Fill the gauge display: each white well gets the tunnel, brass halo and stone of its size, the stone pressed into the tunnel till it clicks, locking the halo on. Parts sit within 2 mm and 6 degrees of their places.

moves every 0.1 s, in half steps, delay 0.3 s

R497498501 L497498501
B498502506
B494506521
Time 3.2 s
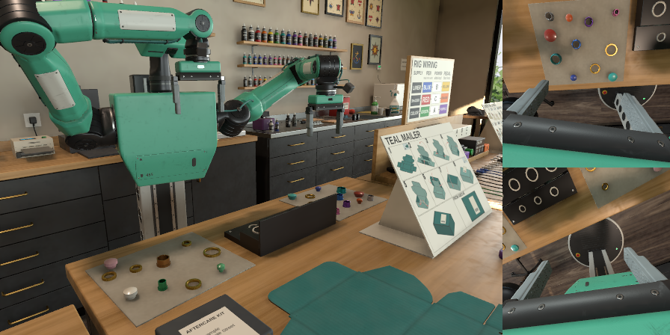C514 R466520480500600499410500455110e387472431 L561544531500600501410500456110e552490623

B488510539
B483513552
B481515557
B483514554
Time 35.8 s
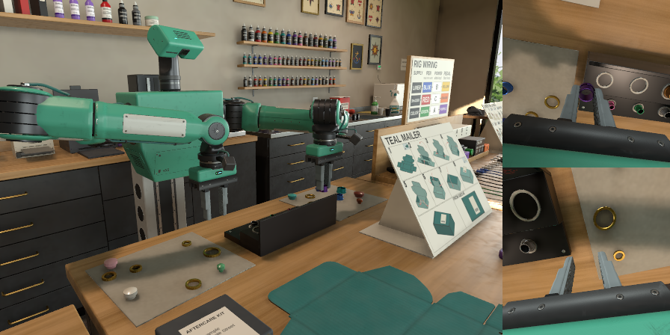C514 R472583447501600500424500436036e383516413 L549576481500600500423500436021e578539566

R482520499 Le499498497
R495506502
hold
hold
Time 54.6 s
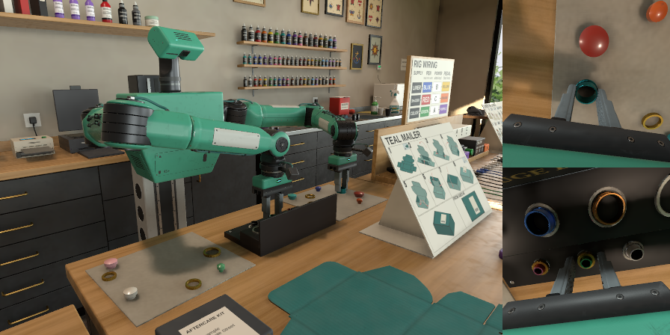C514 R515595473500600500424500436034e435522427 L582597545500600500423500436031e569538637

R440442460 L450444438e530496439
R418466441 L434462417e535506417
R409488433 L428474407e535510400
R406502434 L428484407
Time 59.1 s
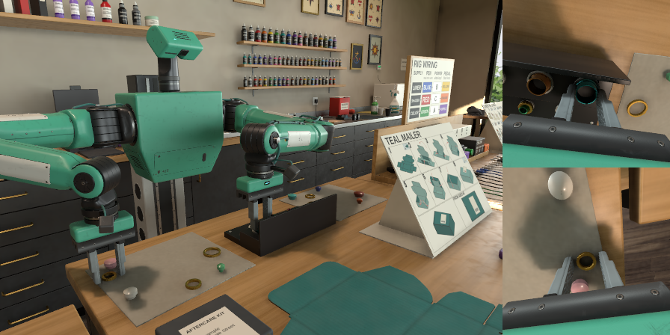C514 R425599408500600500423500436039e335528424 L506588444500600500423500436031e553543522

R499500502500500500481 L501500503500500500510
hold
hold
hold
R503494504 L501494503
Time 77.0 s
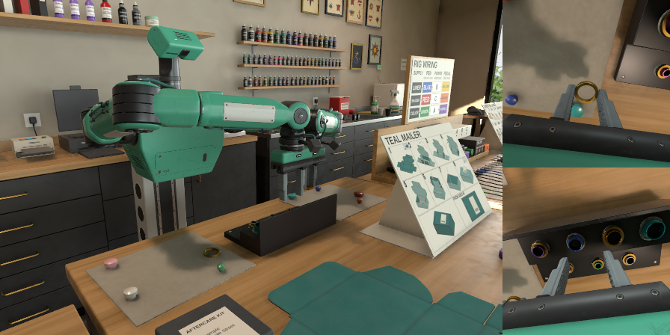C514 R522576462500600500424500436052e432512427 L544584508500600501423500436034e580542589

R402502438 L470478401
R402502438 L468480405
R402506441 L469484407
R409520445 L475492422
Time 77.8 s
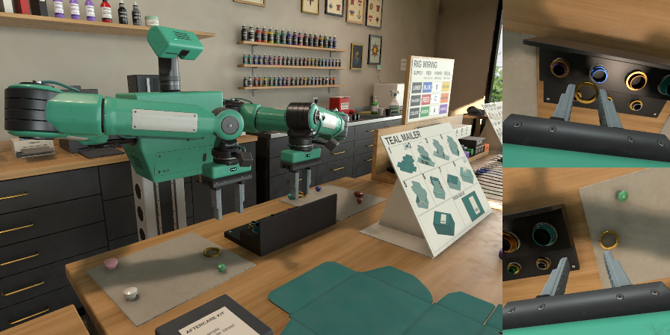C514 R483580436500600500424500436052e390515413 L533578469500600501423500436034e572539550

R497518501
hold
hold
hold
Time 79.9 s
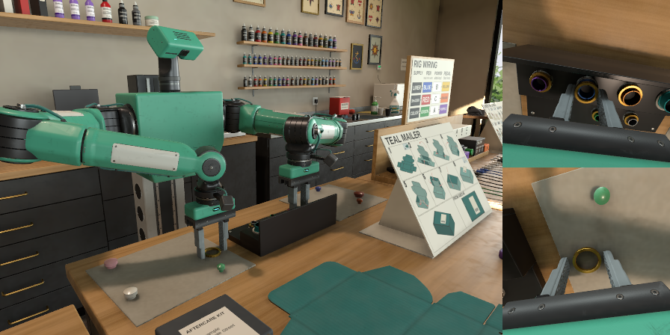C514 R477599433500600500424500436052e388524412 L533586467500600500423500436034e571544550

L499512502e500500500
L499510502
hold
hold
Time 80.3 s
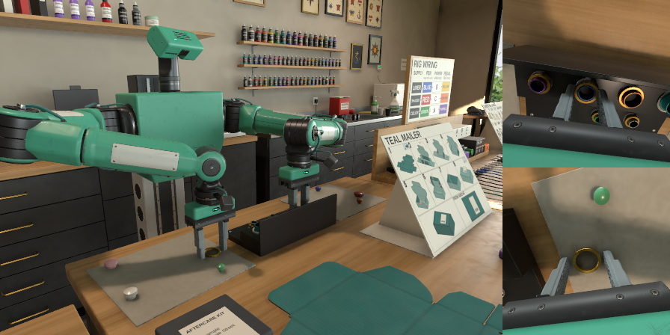C514 R477599433500600500424500436052e388524412 L533588467500600500423500436034e571544550

R499500502500500500481 L501498503500500500510
hold
hold
hold
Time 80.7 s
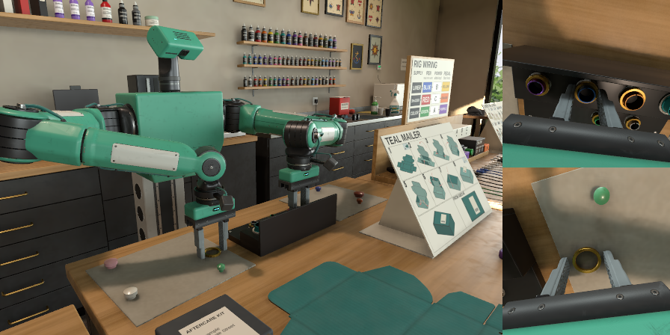C514 R477599433500600500424500436041e388524412 L533589467500600500423500436037e572544550

R499494502 L499494502
R501466503500500500490 L503464504
R505434503 L510434510500500500486
R522416510e519458506 L534430533
R542414519 L560452556
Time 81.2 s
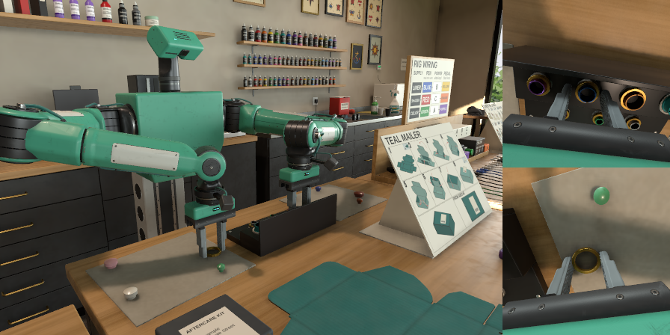C514 R477597433500600500423500436041e388523412 L533587467500600500423500436044e572543550

R570432527 L580480570
R585456532 L585506573
R591476534 L585518573
R587484533 L584520572e517504589
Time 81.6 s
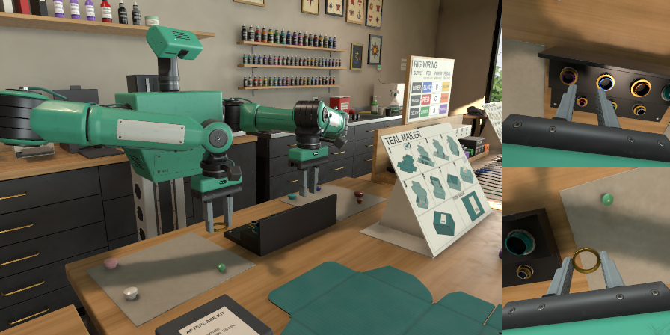C514 R485581436500600500424500436041e395514414 L544576477500600500423500436030e576539561

R568498526 L583520574e512500589
R545508518 L581520573
R520508509 L581520573
L581520573
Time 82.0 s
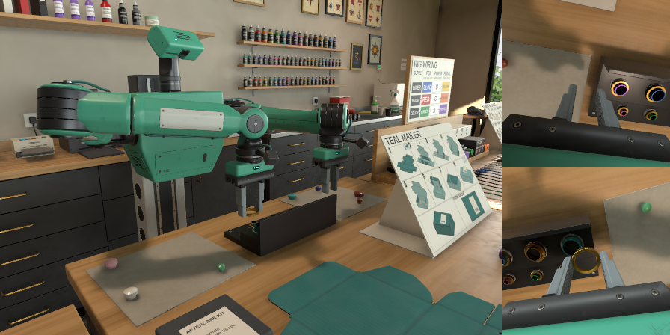C514 R503578442499600500423499436041e413514418 L562581492500600500423500436030e580540581

R497498501 L580520570
L573524566
L558526553
L540526536e496500528
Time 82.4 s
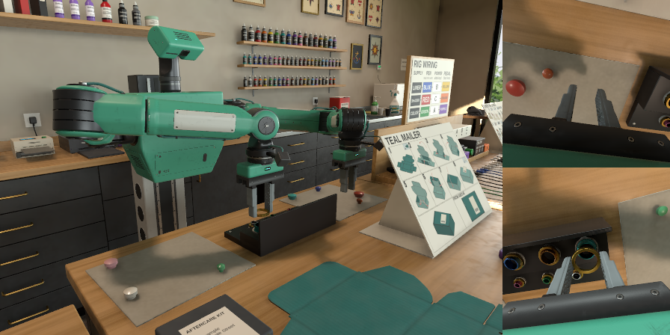C514 R506579444500600500423500436041e416514419 L580585507499600500423499436030e580541599

L518514517
hold
hold
hold
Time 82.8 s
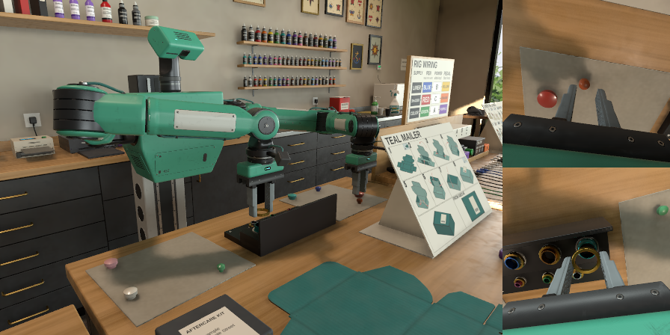C514 R506579444500600500424500436041e416514419 L589591515499600500423499436030e579541607

hold
hold
R496498500 L497498498
R494498499 L495498497
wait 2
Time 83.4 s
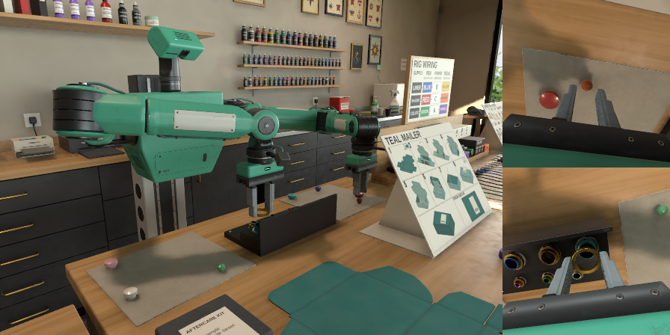C514 R506579444500600500424500436041e416514419 L589591515500600500423500436030e579541607

hold
R498512499e506504501 L497514501
R500526500e504508500 L497530501
R500530500 L497532501
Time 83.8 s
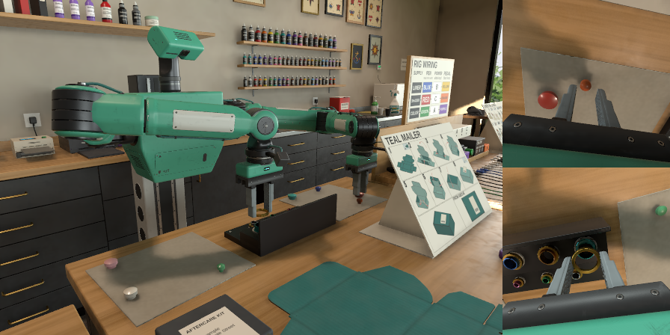C514 R506579443500600500424500436041e416514419 L589591515500600500423500436030e579541606

R497524501 L497522501
R497516501 L497510501
R496512500
hold
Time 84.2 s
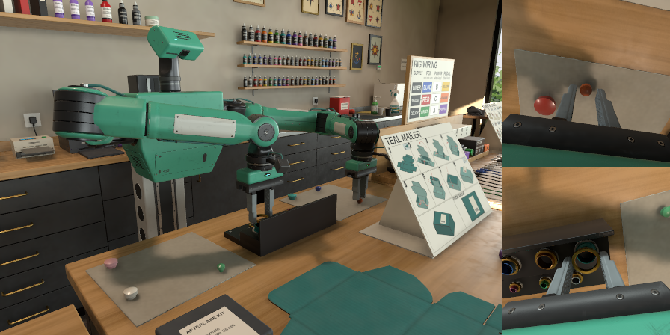C514 R506585443500600500424500436041e416516419 L589597515499600500423500436030e579543607

hold
R497498501
hold
R497500501
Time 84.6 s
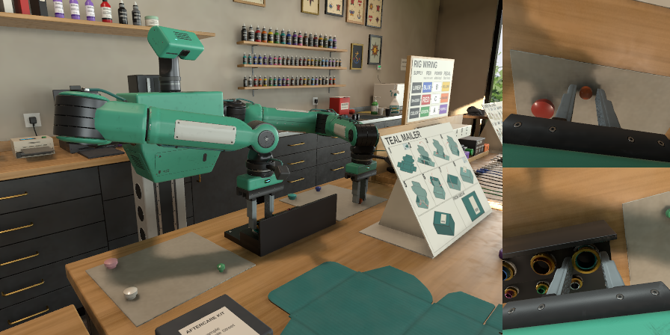C514 R506586443500600500424500436041e416517419 L589597515500600500423500436030e579543607

R497504501
R497510501
R497510501
R497508501
R497504501
hold
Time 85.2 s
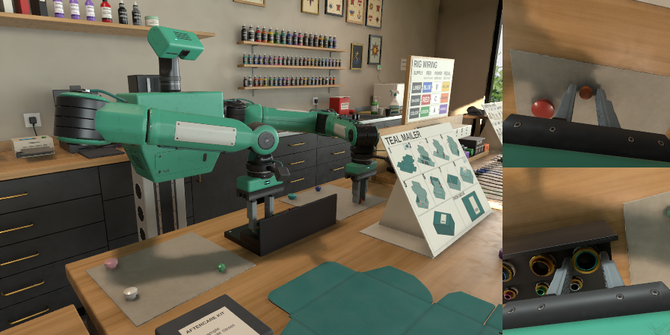C514 R506588443500600500424500436041e417518419 L589597515500600500423500436030e579543607

hold
R497498501500500500510 L497498501501500498471
R497498501500500500509
hold
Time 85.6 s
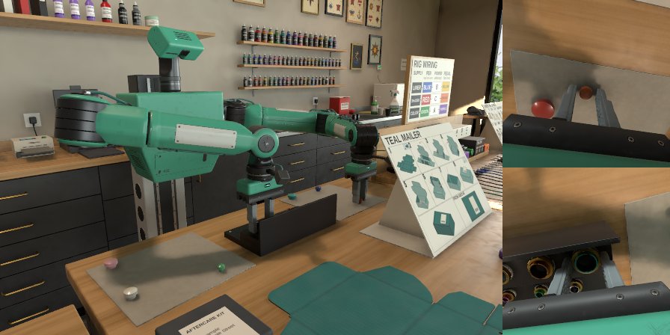C514 R506589443500600500424500436041e417519418 L589597515500600500423500436030e579543607

hold
R497482498 L496478500
R495450497 L492442498
R483428481501500498477 L476418486
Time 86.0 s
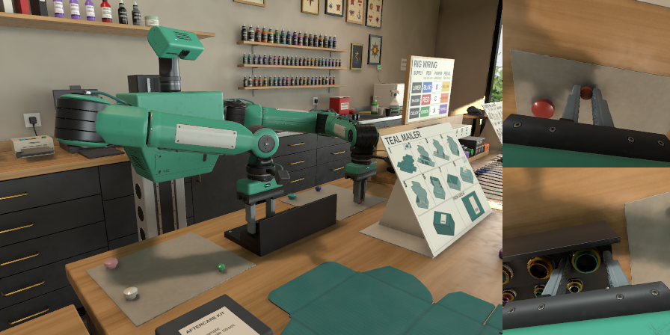C514 R506589443500600500424500436050e417519419 L589597515500600500423500436018e579543607

R466428458 L450414475
R448450432 L426432461500500500500e507480454
R439476420e437492486 L407458448
R437500417 L400480445
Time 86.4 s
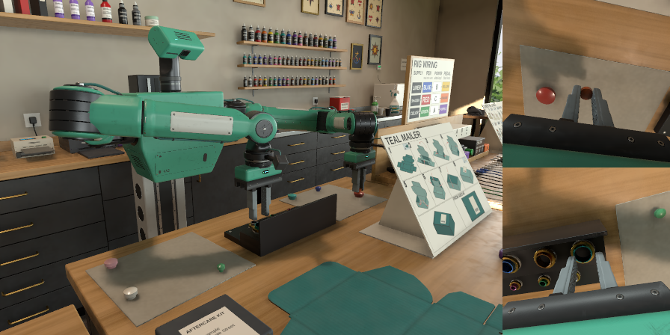C514 R503577439500600500424500436027e411514418 L584584512500600500423500436018e580540603

R437514417 L398490445
R442536427 L397492447
R454558442 L395492446
R470568463 L396492444
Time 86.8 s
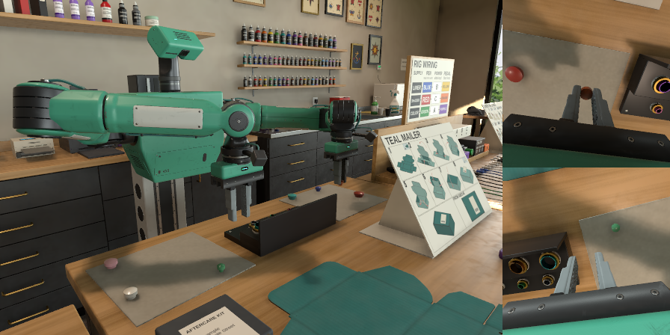C514 R490576422500600501424501436027e397514414 L564578501501600500423501436018e581538590

R485560482 L399492444
R494540494 L398492445e482494405
R497518501 L397494447
L397500447
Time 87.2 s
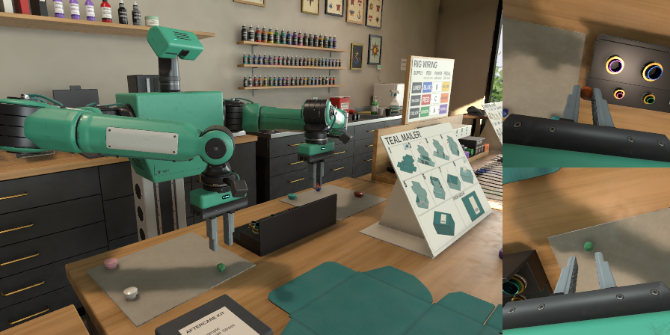C514 R484588413500600501424501435027e391521413 L543577489501600501423501436018e579539572

L400510449499500502500
L420522458
L448536474
L476534489
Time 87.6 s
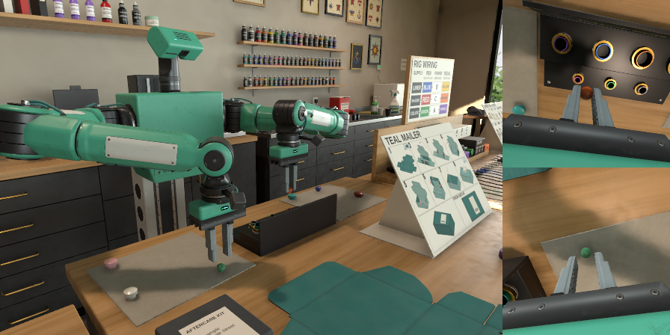C514 R484591412500600500424500436027e390522413 L522577477501600501423501436018e573539552

L492516498
hold
hold
hold
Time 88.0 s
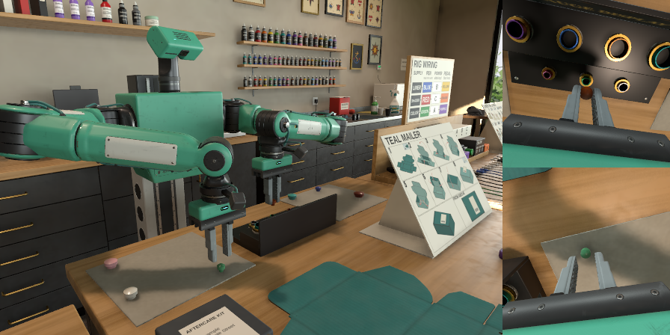C514 R484591412500600500424500436027e390522413 L515583473500600500424500436018e570542546

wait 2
R501498503 L502500505
R503498504
hold
L501498503
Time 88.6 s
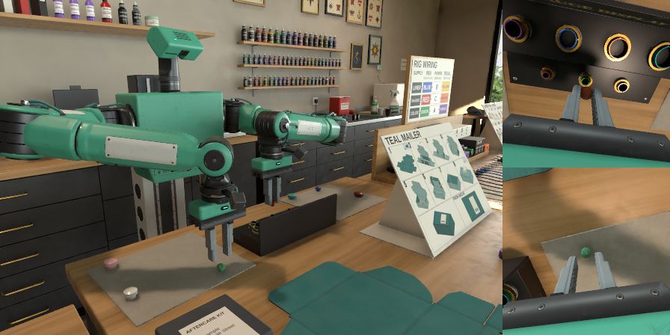C514 R484591412500600500424500436027e391522413 L515583473500600500423500436018e570542546

hold
R497502501 L499500502
R497516501e509500500 L499512502
R497530501e507510499 L499526502
R499530502 L499528502
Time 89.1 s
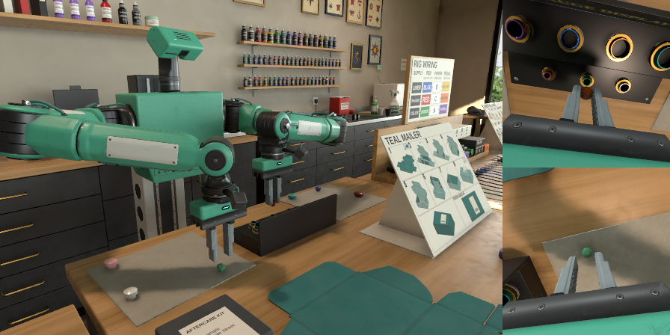C514 R484591413500600500424500436027e391522413 L515583474500600500423500436018e570542546

R498522503 L499522502
R498510503 L499516502
L501514503
L501514503
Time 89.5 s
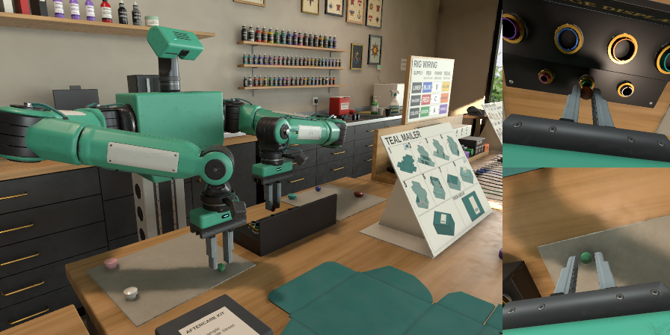C514 R484597412500600500424500436027e391524412 L515589474500600500423500436018e570545547

L499516502
L499516502
L499514502
hold
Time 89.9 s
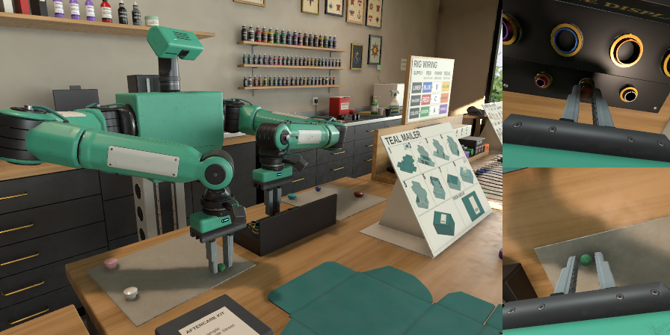C514 R484597413500600500424500436027e391524412 L515592474500600500423500436018e570547547

L499514502
hold
hold
L499506502
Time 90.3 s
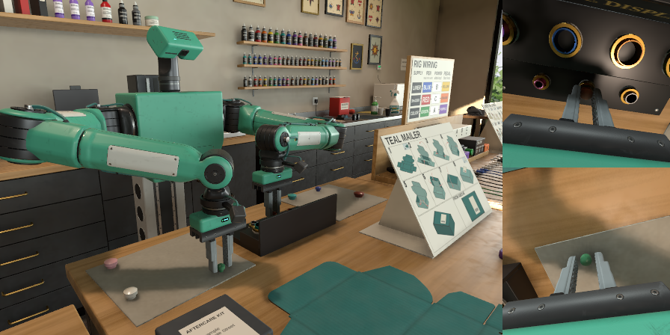C514 R484597413500600500424500436027e391524412 L515592473500600500424500436018e570547547

R500498500500500500473 L499500502500500500510
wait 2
L500496504
R500492504 L501492507
R500466504 L508472518e508480511
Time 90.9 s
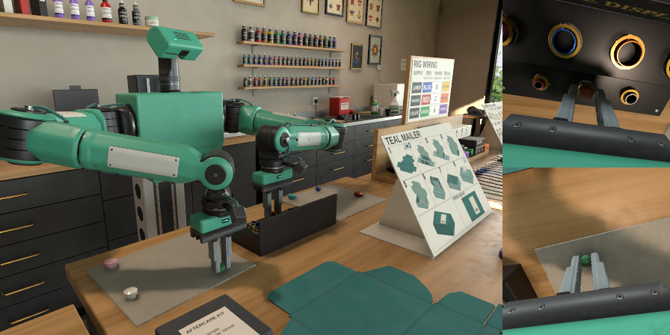C514 R484597412500600501424501436016e391524412 L515592473500600500423500436028e570547547

R503436506 L518454533500500500504
R512416523 L535460561
R525416541 L549480585
R538436563499500502500 L559494595
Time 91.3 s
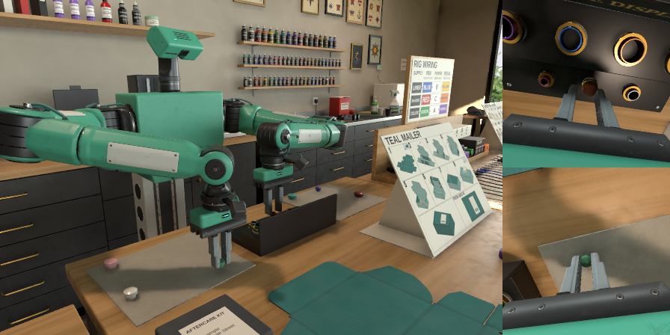C514 R484591413500600500424501436016e391521413 L517587477501600500424500436032e572544550

R549460580e559474512 L558500597
R552484588e567482515 L557504596
R554494587e569490516 L557504596
R553498589e574496519 L556502593
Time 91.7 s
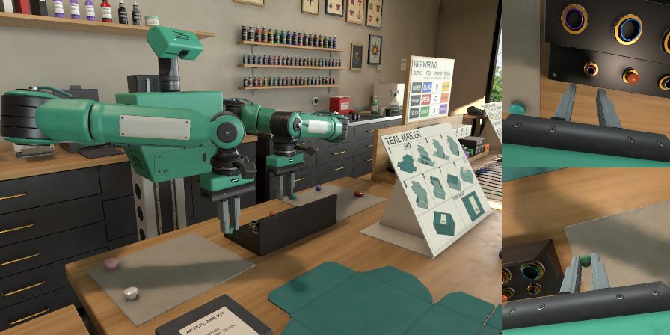C514 R493577427500600500423500436016e398515414 L530585498500600499423500436032e578543572

R553500589 L556502593
R553500589 L557504596
R553500589 L557502596
R553498589 L556502593
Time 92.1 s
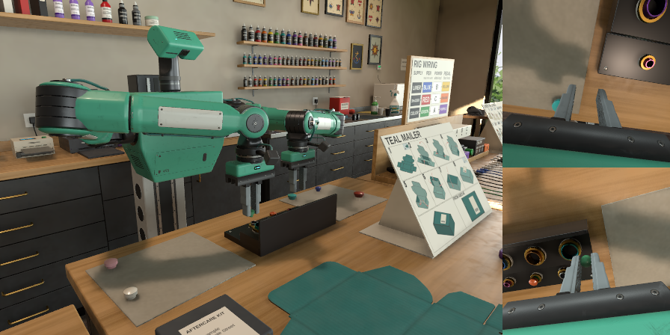C514 R503577443499600500423499436016e413512418 L540586515500600499423500436032e580542598

R552500588 L553502594
R552500588e575496542 L552504591
R553502586 L551508586
R551506586 L540514568
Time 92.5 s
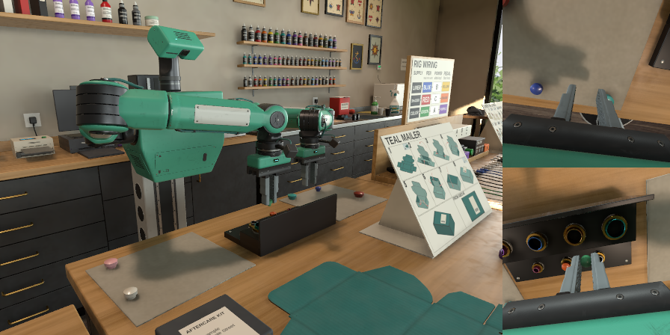C514 R515577462499600500423499436016e429513425 L553587535500600500423500436032e575539624

R546514578 L527516547
R533522555 L511512522
R518528533
R506520515
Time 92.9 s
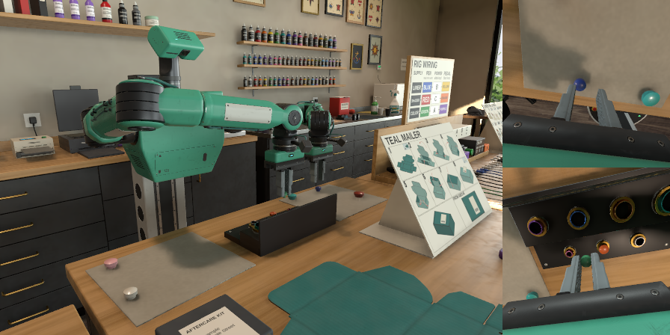C514 R527580482499600500423499436016e444513435 L562591550500600500423500436032e567535642

L498496499
hold
hold
L497498501
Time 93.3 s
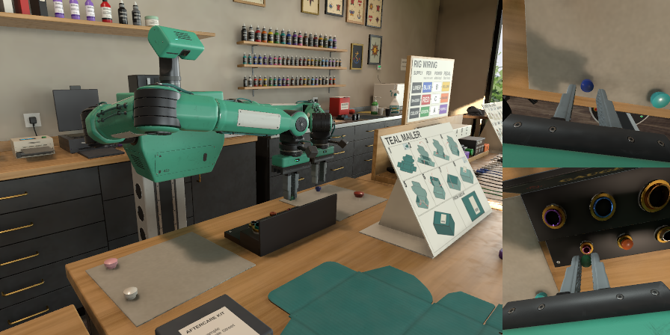C514 R529583485500600500423500436016e448515438 L562591550500600500423500436032e566535642

hold
L496498500
R495498497 L494498499
hold
hold
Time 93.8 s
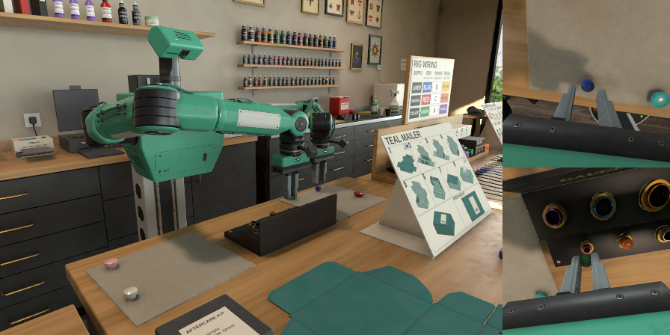C514 R529583485500600500423500436016e448515438 L562591550500600500424500436032e566535643

hold
R496512503 L497514501
R496526503 L496530500
R497528501 L496532500
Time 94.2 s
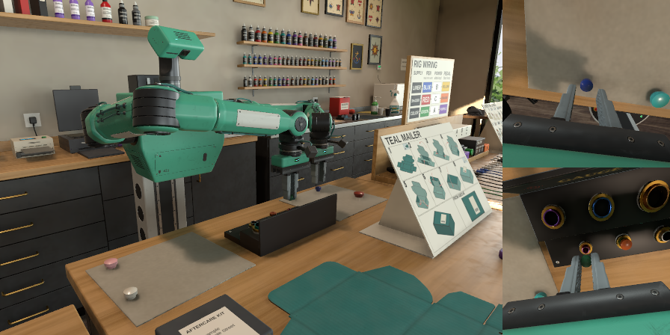C514 R528583484500600500423500436016e448515437 L562591550500600500423500436032e566535642

R499522502 L497522498
R497516501 L497510501
R497514501 L497502501
R497514501
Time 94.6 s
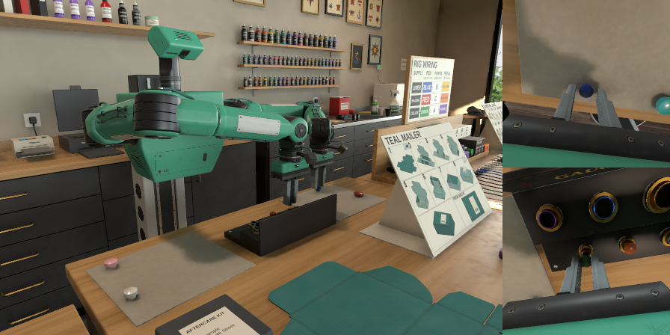C514 R528589484500600500423500436016e449518437 L561597550500600500424500436032e566536642

R497516501
R497514501
R497512501
R497514501
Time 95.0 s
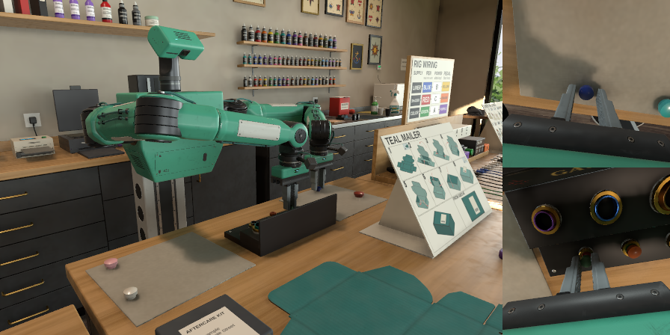C514 R528592485500600500423500436016e449520437 L561597550500600500424500436032e566536642

hold
R497512501
hold
hold
